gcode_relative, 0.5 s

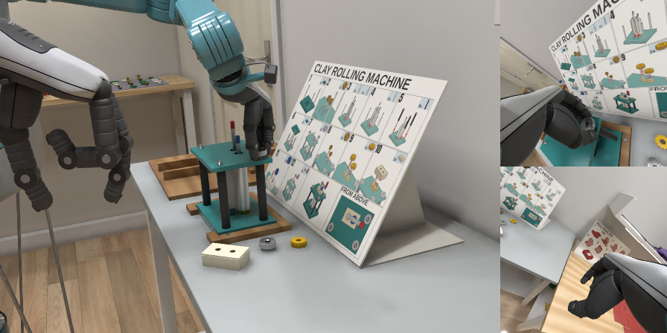R 448 -302 263, 0 0 -100, 97 26 0, 24, tips 15 19 125, 15 74 125, 6 43 74. L 493 216 149, 0 0 -100, -17 -99 0, 21, tips 15 -28 124, 24 -65 126, 6 -64 126. Base. Camera 668 -664 393, -20 93 -29, 98 19 -8

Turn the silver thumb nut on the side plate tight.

T1 G91 G1 X0.0 Y0.0 Z0.0 A0.0 B0.0 C0.0 S24.8
T2 G91 G1 X0.3 Y0.9 Z-0.5 A0.1 B0.1 C-24.2 S4.6
T2 M100 (thumb) 1.5 -9.1 -4.0
T2 M100 (index) -0.6 3.6 -1.2
T2 M100 (middle) 0.0 4.5 -2.3
